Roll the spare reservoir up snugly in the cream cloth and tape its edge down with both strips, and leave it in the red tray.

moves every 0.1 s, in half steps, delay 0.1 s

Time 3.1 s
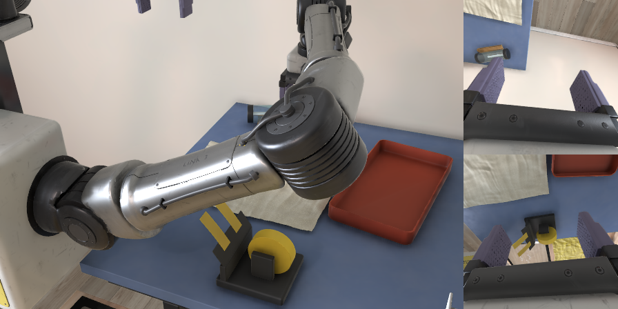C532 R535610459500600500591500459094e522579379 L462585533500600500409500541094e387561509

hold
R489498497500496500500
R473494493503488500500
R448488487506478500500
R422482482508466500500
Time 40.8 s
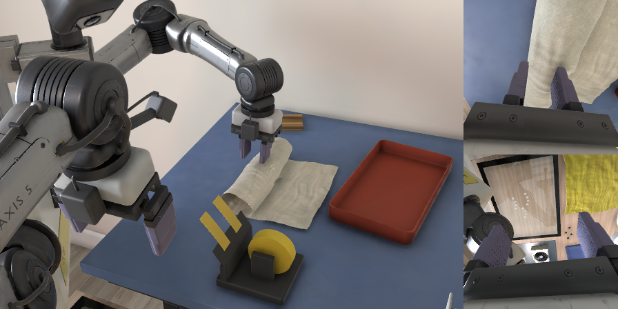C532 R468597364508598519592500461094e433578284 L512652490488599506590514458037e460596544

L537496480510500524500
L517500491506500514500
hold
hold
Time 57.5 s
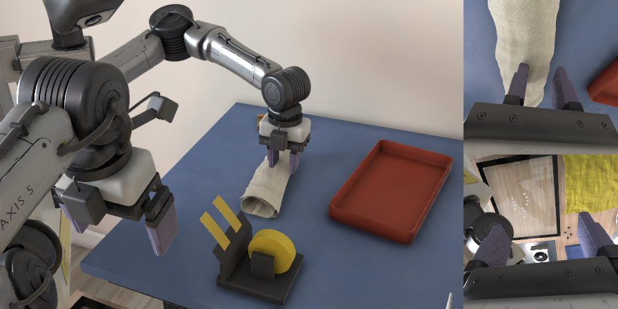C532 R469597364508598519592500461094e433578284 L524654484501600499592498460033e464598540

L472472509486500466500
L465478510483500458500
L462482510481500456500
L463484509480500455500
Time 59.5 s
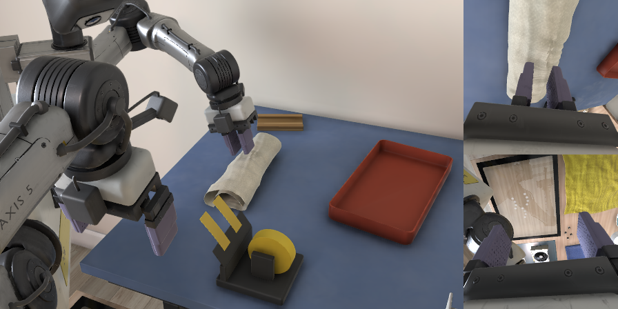C532 R469597364508598519592500461094e433578284 L500651494516598493590482461021e440599560

L476536516516500535500
L497536503507500516500
L520520491
L535502484e532490476
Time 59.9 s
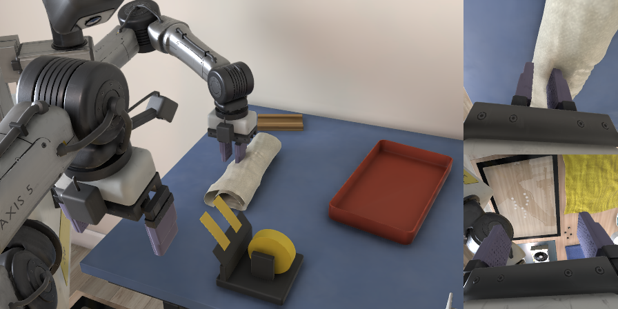C532 R469597364508598519592500461094e433578284 L498658495500600500592500460021e446600557

L544494481
L547496481
L545500480
L544502479
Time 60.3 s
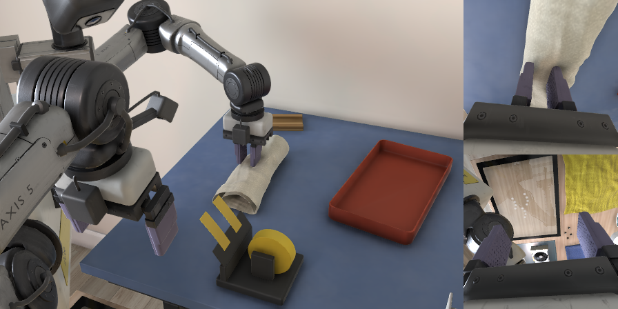C532 R469597364508598519592500461094e433578284 L506656492500600500592500460021e451598553

L545502480
L545502480
L545502480
L542502480
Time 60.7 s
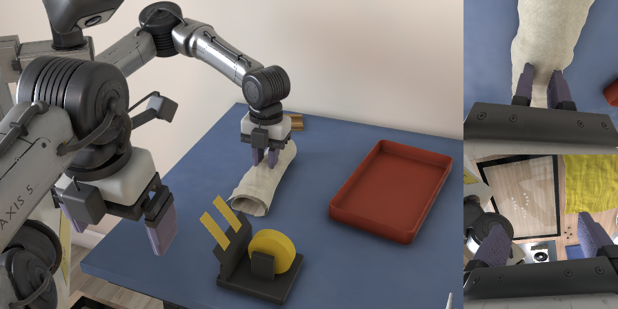C532 R469597364508598519592500461094e433578284 L516657488500600500592500460021e458598547

L540502483
L535504484e525500474
L521504490e515496482
hold
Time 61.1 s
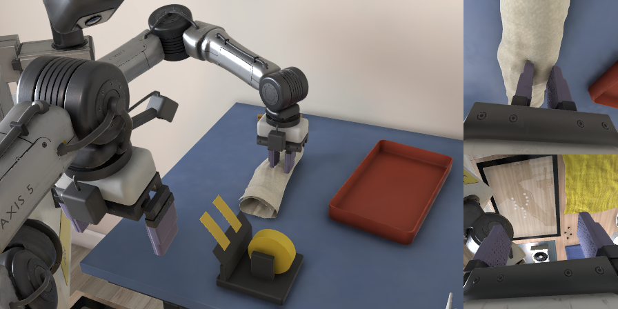C532 R469597364508598519592500461094e433578284 L524656484500600500592500460021e465599541

L499504501500500500500
hold
hold
L507504496
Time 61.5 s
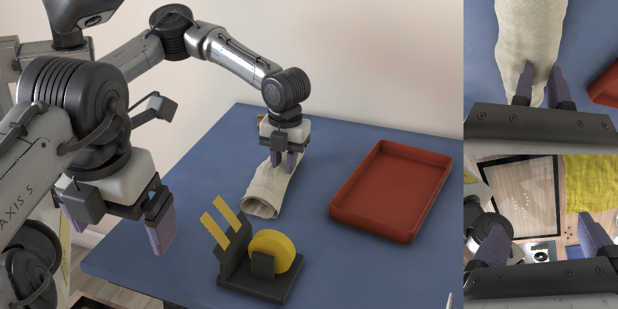C532 R469597364508598519592500461094e433578284 L524656484500600500592500460021e465598540

L516504493
L521506490
L524508490
L523508489
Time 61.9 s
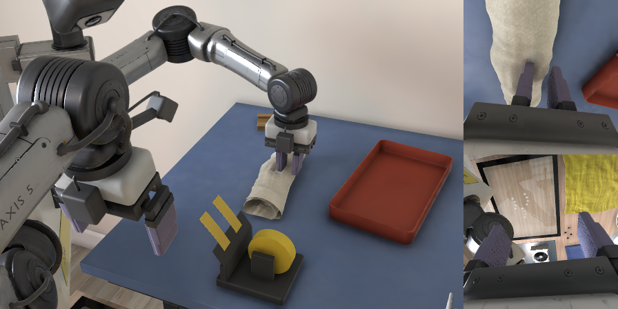C532 R469597364508598519592500461094e433578284 L528656483500600500592500460021e467599538

L518508490
L513496493
L504482499500500497500
L490464504496500487500
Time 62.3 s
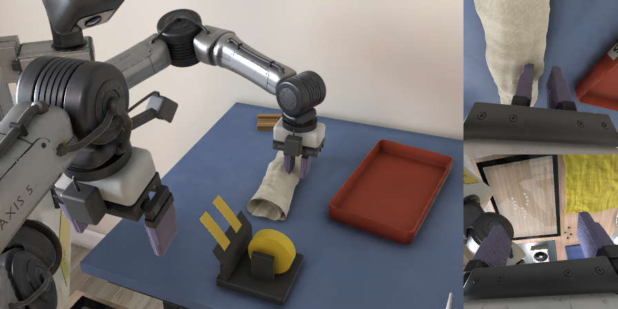C532 R469597364508598519592500461094e433578284 L531656481500600500592500460021e470599534

L476458510490500476500
L460464514483500463500e430486571
L451478516480500455500e414496581
L445484516477500449500
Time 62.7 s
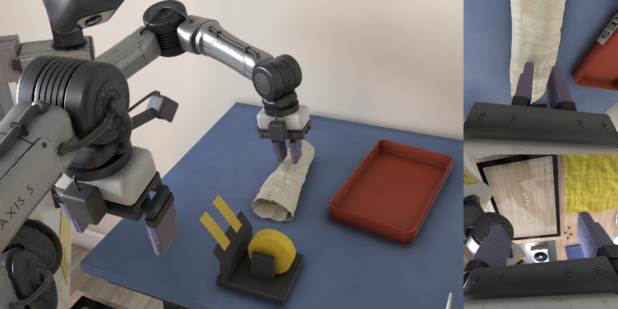C532 R469597364508598519592500461094e433578284 L524648483524597490589474461021e457597547

L446486514477500449500
L452484511480500455500
L460486509483500463500
L477490506489500477500
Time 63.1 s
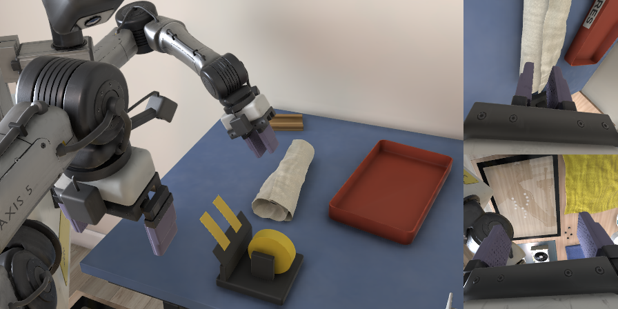C532 R469597364508598519592500461094e433578284 L514645486554581477575442468021e439602561

hold
hold
hold
L500502500
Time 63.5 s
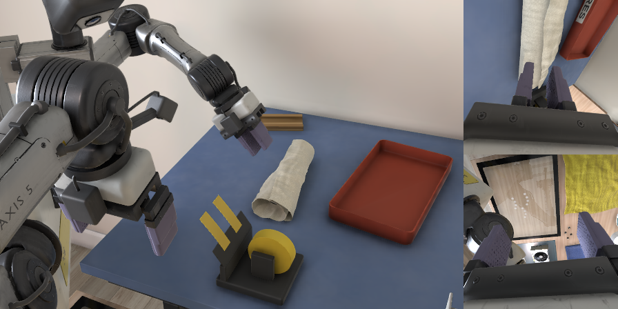C532 R469597364508598519592500461094e433578284 L513645486557579475572438469021e437603562

hold
L499502501
hold
L500502500
L500502500
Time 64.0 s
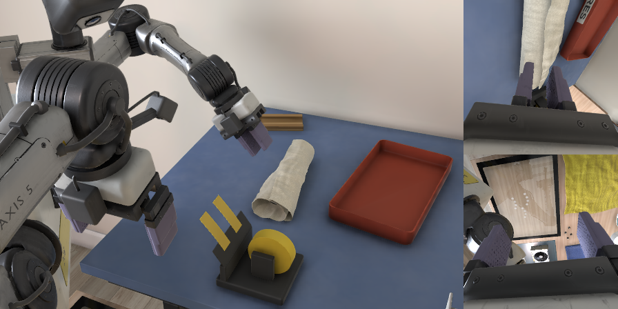C532 R469597364508598519592500461094e433578284 L513645486556579475572438469021e437604562

hold
hold
L510506499507500516540
L521510496514500531540
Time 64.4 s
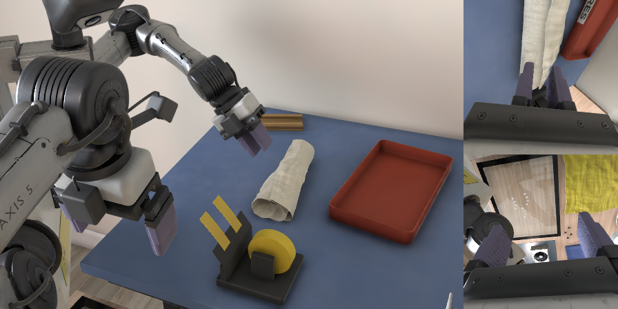C532 R468597364508598519592500461094e433578284 L513646487553581477575442468021e438603561

L531512491517502540540
L532514490519500544540
L531516491521500547540e576472437
L528514491521500547540e575472430
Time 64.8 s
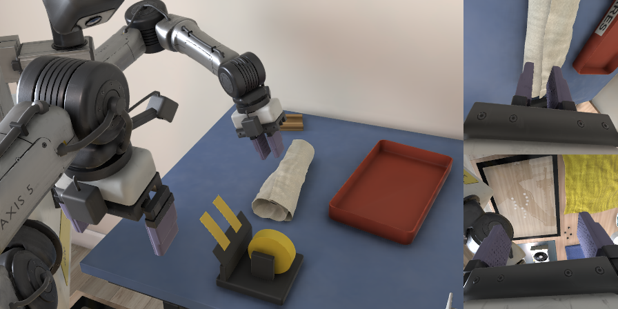C532 R469597364508598519592500461094e433578284 L520649485525596489588472462021e453597550

L530512493520500545540
L531512491520500545540
L528516491519500544540
L521522493517500540540
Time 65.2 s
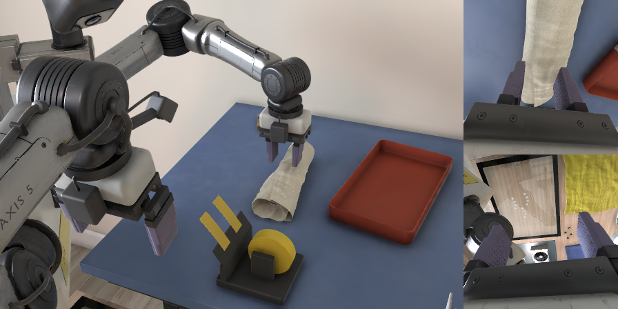C532 R469597364508598519592500461094e433578284 L526652483493600503591508460051e468596535

L511530497511500525540
L501534501506500511532
L493538504503500503500
L492538506
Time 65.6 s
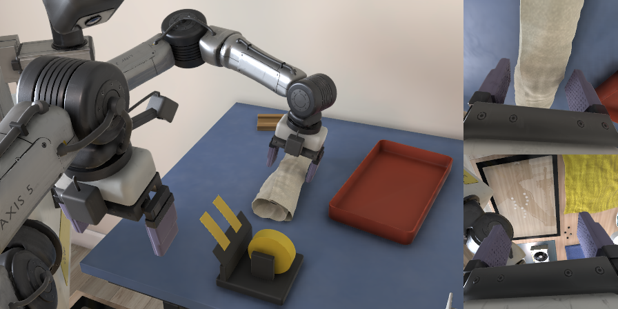C532 R469597364508598519592500461094e433578284 L527658483481598508590521461087e473600530

L493534504e500510506
L494528503499500499465e497504506
L493518501499500496500e493502510
L490508504497500492500
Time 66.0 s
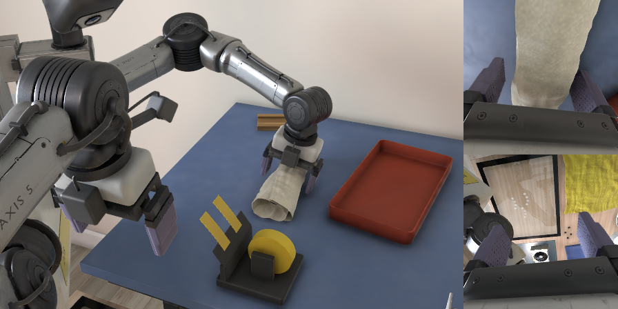C532 R469597364508598519592500461094e433578284 L525664484482598508590520461086e473601531

L490500504496500487500
L493498504493500484500
L497500503489500477500
L499500501486500469500
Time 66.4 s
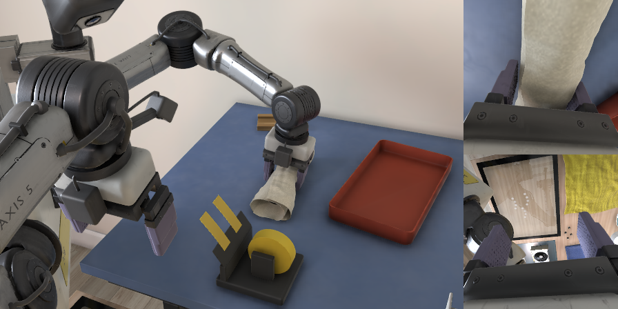C532 R469597364508598519592500461094e433578284 L524664484493600503591507460057e468601537

L500500500484500465500
L500498500484500465500
L501498499484500465500
L501498499483500463500
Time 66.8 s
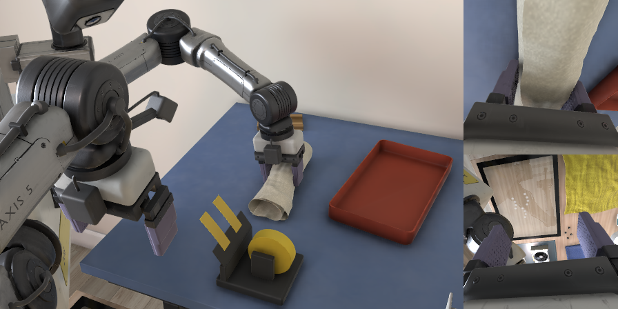C532 R469597364508598519592500461094e433578284 L524664484519598492590479461057e460603546

L500498500483500463500e461510537
L500498500486500466500
L500498500491500480500
hold
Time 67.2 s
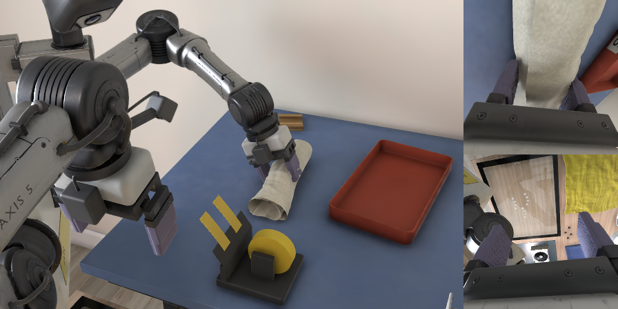C532 R469597364508598519592500461094e433578284 L524664484539590483583457464057e454605552

L501500499499500499500
hold
L500500500
hold
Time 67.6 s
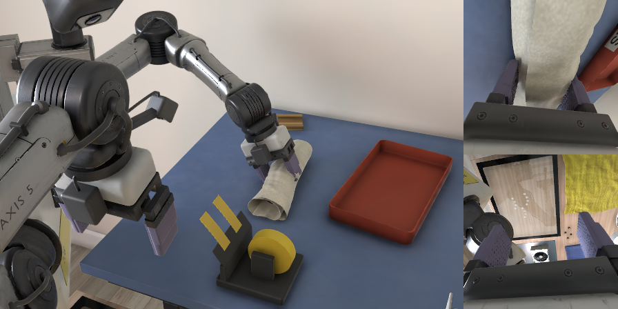C532 R469597364508598519592500461094e433578284 L524664484540590482582456464057e453606553

hold
hold
L501498499
hold
hold
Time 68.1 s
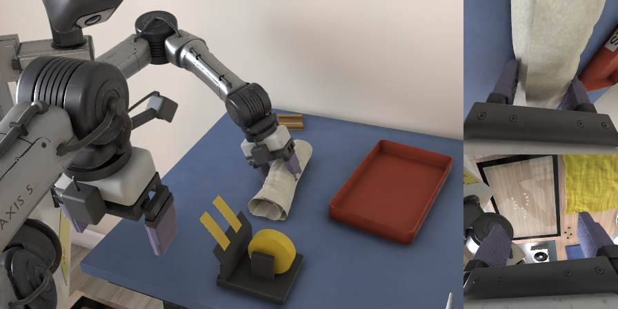C532 R469597364508598519592500461094e433578284 L524663484540590482582456464057e454605553

hold
hold
L500500500500500500515
hold
hold
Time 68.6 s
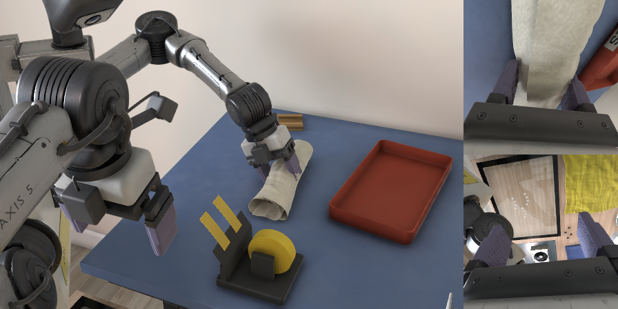C532 R469597364508598519592500461094e433578284 L524663484540590482582456464057e454605553

hold
hold
hold
L497492503
L490478504
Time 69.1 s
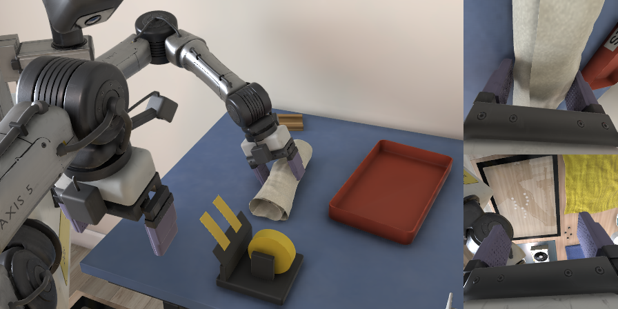C532 R469597364508598519592500461094e433578284 L524663484540590482582456464072e453605553

L484462507
L479448510
L475436511
L472426509
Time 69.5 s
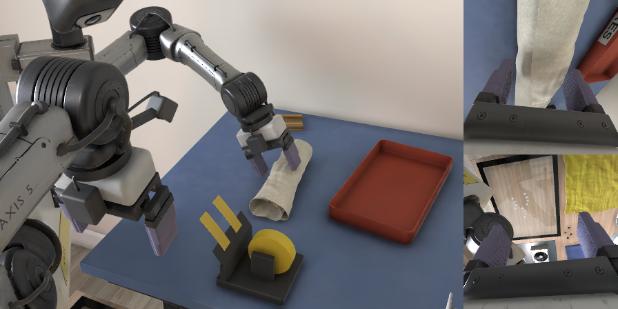C532 R469597364508598519592500461094e433578284 L521655486540590482582456464072e448601556

L467430490499500496460e473464504
L456444456496500490460
L447460428494502486460
L443472413493502484500
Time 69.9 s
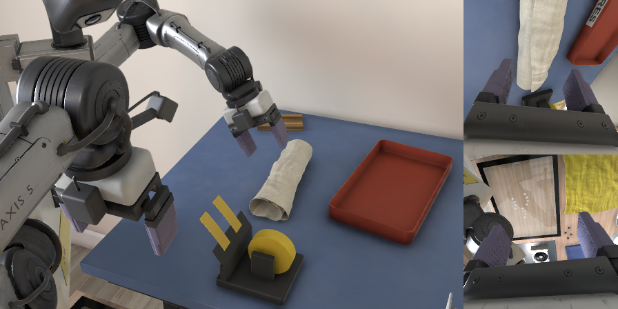C532 R469597364508598519592500461094e433578284 L514642483543588481581453465072e444596556

L444476408493502484460
L447480408491502486466e530468465
L449484407493502487500e539462452
L452490404496502490500
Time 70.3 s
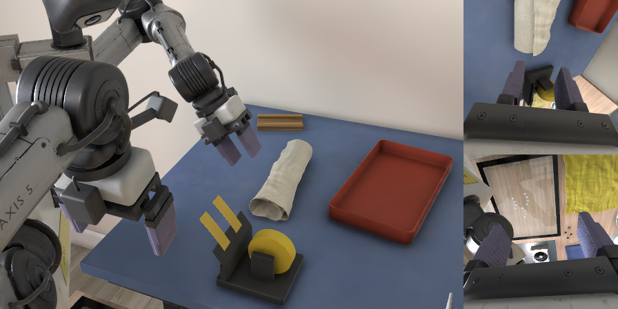C532 R469597364508598519592500461094e433578284 L501637462554581476574441467033e451588548

L453494403496500493500
L457500404
L466502415499500499500
L474502435
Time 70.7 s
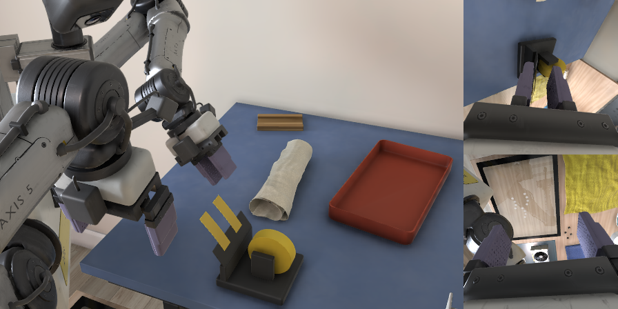C532 R469597364508598519592500461094e433578284 L493636445557578474571437468022e460583536

L483502460
L493502484
hold
hold
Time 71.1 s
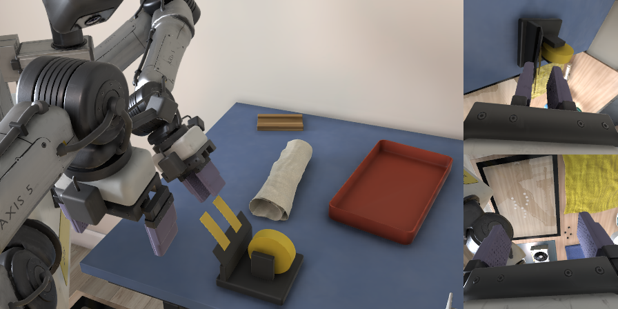C532 R469597364508598519592500461094e433578284 L489636435557578474571437468022e466580526

hold
L506508497
L511516494
L516520493e511510491
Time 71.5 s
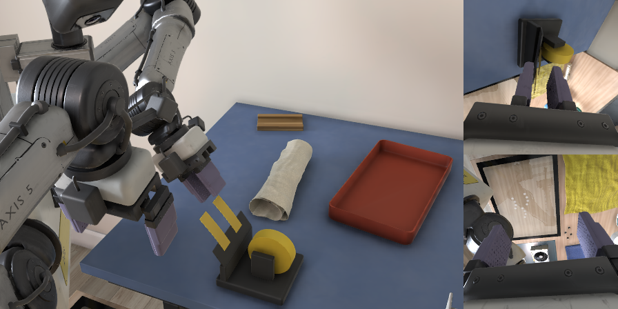C532 R469597364508598519592500461094e433578284 L489637435557578474571437468022e467580526

L516518493e510508493
L508512497e507506496
Le503502497
L500502500
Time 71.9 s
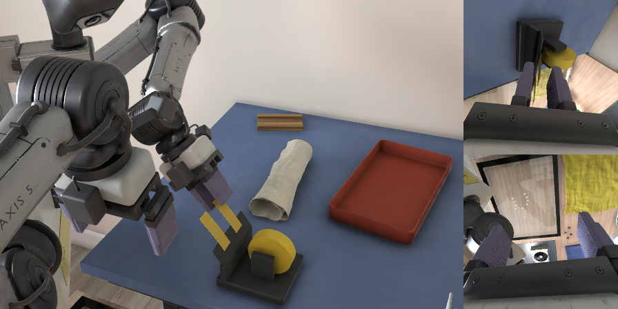C532 R469596364508598519592500461094e433578284 L492640434557578474571437468022e469582525

L500500500500500500478
L500500500
hold
hold
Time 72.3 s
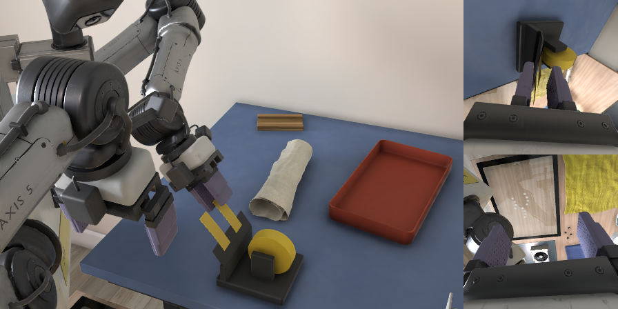C532 R469597364508598519592500461094e433578284 L492640434557578474571437468020e469582525

hold
hold
hold
hold
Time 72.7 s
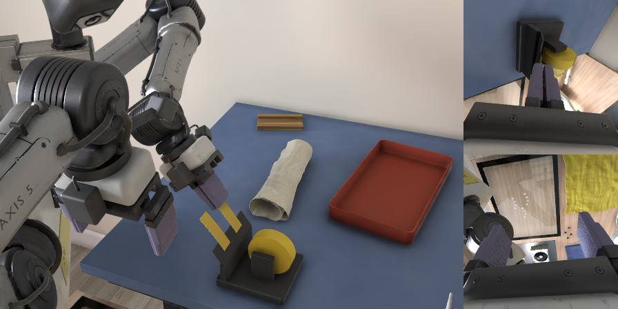C532 R469597364508598519592500461094e433578284 L492641434557578474571437468001e469582525

L514496494
L530490487
L538488481
L540484480
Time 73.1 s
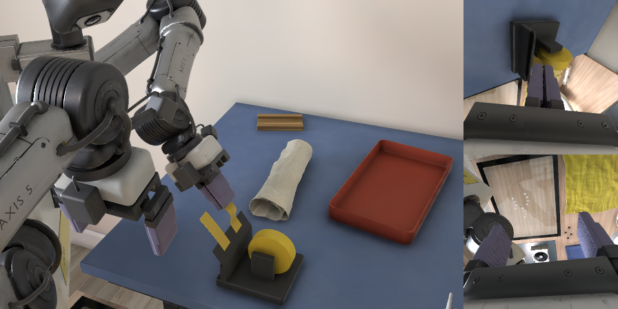C532 R469597364508598519592500461094e433578284 L497639432557578474571437468001e470582523

L534476483
L528464491
L524456518500500497500
L521454549499500496500
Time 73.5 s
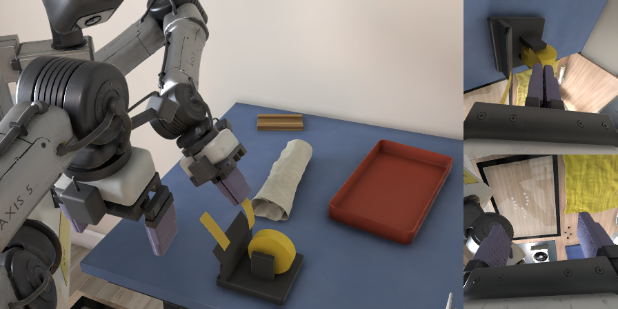C532 R469597363508598519592500461094e433578284 L503632431557578474571437468001e469580523

L526472582497500494500e449508579
L530494603497500494500
L533508614497498494500
L534510613497498494500
